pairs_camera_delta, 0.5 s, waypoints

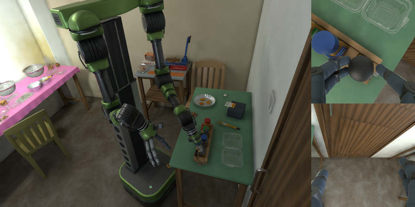R 30 222 865, 52 85 -2, -40 22 -89, 126, tips 0 -75 146, 12 74 147, -12 74 147. L 284 270 1213, 46 63 63, 17 63 -76, 46, tips 0 32 146, 12 -31 146, -12 -31 146. Base. Camera 1091, -11 -79 -61

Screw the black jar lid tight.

R: position x=+0 y=+0 z=+0 index index_x=+0 index_y=+0 index_z=+0 middle middle_x=+0 middle_y=+0 middle_z=+0 | L: position x=-1 y=+0 z=+1 rotation rx=+0.3 ry=+1.3 rz=+0.9 grip=-10 thumb thumb_x=+0 thumb_y=-5 thumb_z=+0 index index_x=+0 index_y=+5 index_z=+0 middle middle_x=+0 middle_y=+5 middle_z=+0 | base forward=+0 left=+0 turn_left=+0.0
